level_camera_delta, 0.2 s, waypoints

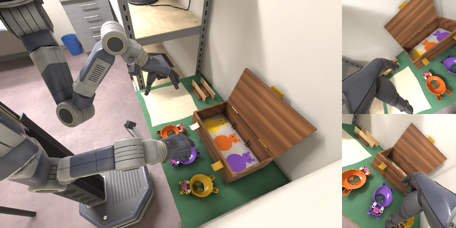R 13 525 238, 15 98 9, 85 -18 50, 72, tips 15 -12 123, 16 105 124, 6 44 74, -10 40 66, -21 39 60. L -46 410 439, 0 100 0, -95 0 -32, 96, tips 15 12 123, 23 -106 124, 6 -106 125, -10 -40 66, -21 -39 59. Base. Camera 656, -2 79 61, 100 3 0

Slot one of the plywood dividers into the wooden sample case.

R500500500500500500500t500500500i500500500m500500500r500500500l500500500 L500500499500500500500t500500500i500500500m500500500r500500500l499500501 B543504454
